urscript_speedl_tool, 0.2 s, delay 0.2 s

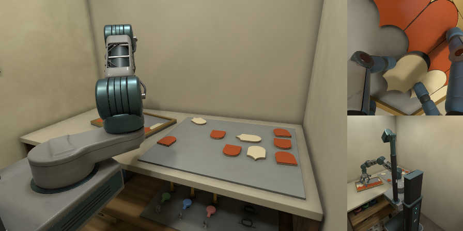R -263 341 1033, -10 99 7, -78 -12 61, 51, tips 0 -34 157, 98 0 155, 0 36 157, -99 0 155. Base. Camera 379, -2 33 94, 100 5 0

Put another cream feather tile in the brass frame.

speedl(in_tool([0.038, 0.005, 0.006, 0.00, 0.00, 0.00]), a=5)
rq_move(198)
set_thumb([0.000, 0.000, 0.000])
set_index([0.000, 0.000, 0.000])
set_middle([0.000, 0.000, 0.000])
set_ring([0.000, 0.000, 0.000])
set_base([0.000, 0.000, 0.00])
